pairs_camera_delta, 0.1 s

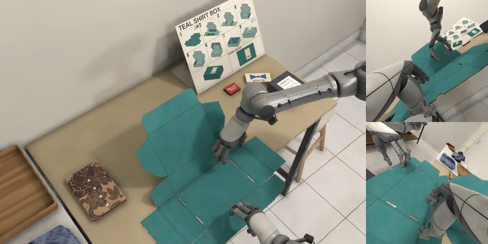R 174 106 1320, 7 59 80, -77 54 -33, 69, tips 12 10 134, 24 97 136, 6 93 136, -11 92 131. L 198 312 1199, -39 17 91, 52 85 6, 66, tips 12 -10 134, 25 -91 136, 6 -93 136, -12 -93 131. Base. Camera 1148, 1 -64 -77

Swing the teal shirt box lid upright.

R: position x=-14 y=+10 z=-2 rotation rx=+0.5 ry=-0.5 rz=-0.6 grip=-9 thumb thumb_x=+1 thumb_y=+4 thumb_z=+0 index index_x=+0 index_y=-11 index_z=+0 middle middle_x=+0 middle_y=-5 middle_z=+0 ring ring_x=+0 ring_y=-5 ring_z=+0 | L: position x=-1 y=-2 z=+1 rotation rx=+0.1 ry=+0.2 rz=+0.0 grip=-5 thumb thumb_x=+1 thumb_y=-3 thumb_z=+0 index index_x=+0 index_y=+4 index_z=+0 middle middle_x=+0 middle_y=+5 middle_z=+0 ring ring_x=+0 ring_y=+5 ring_z=+0 | base forward=+0 left=+0 turn_left=+0.0
